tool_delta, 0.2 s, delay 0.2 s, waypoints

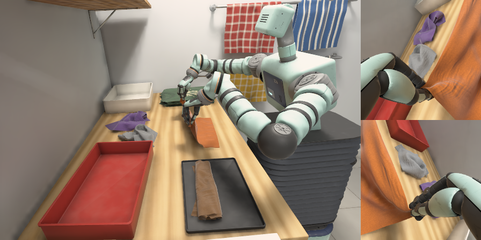R -2 355 1018, -13 99 -1, -80 -11 -59, 0, tips 12 38 105, 19 43 106, 3 35 103. L 20 365 758, -14 99 -1, 90 12 -42, 0, tips 11 -33 105, 14 -43 105, 3 -40 106. Base. Camera 1258, -2 43 90, 100 5 0

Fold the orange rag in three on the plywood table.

R497506506499499500500t504530485i496479489m501495497 L496494508500500500500t504483494i502511496m501505497 B500500500
